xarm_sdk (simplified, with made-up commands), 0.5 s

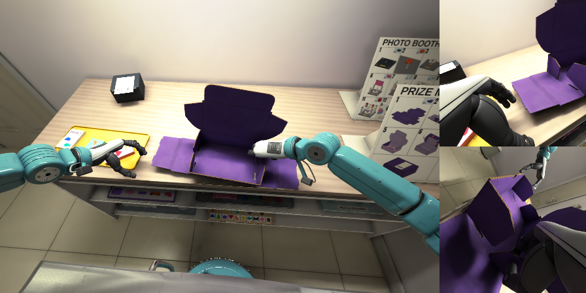R 511 -101 30, 45 10 -89, 6 99 14, 0, tips 16 37 107, 20 50 109, 6 46 61. L 425 291 61, 0 -50 -87, -100 7 -5, 66, tips 15 -6 125, 21 -87 126, 4 -87 125. Base. Head 5 54. Camera 151 6 563, 58 5 -81, 8 -100 0
right.set_servo_cartesian([510.8, -101.2, 29.8, 171.2, 26.2, 172.5])
right.set_gripper_position(0)
right.move_thumb(15.8, 36.7, 106.6)
right.move_index(19.6, 49.6, 108.7)
right.move_middle(6.5, 46.4, 61.2)
left.set_servo_cartesian([425.2, 290.9, 61.2, -176.9, -29.9, -95.6])
left.set_gripper_position(585)
left.move_thumb(15.3, -6.2, 124.7)
left.move_index(21.2, -87.1, 125.5)
left.move_middle(4.2, -87.4, 125.1)
base.move(0.0, 0.0, 0.0)
head.move(4.5, 54.3)

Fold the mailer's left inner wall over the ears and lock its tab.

right.set_servo_cartesian([510.7, -100.9, 23.7, 171.5, 25.7, 172.7])
right.move_thumb(20.4, 59.6, 91.7)
right.move_index(23.4, 31.4, 92.2)
right.move_middle(6.5, 44.8, 62.9)
left.set_servo_cartesian([423.0, 255.1, 21.6, -178.2, -34.9, -95.4])
left.set_gripper_position(590)
left.move_thumb(15.4, -5.8, 124.7)
left.move_index(21.1, -87.7, 125.5)
left.move_middle(4.2, -87.8, 125.7)
head.move(4.5, 54.4)
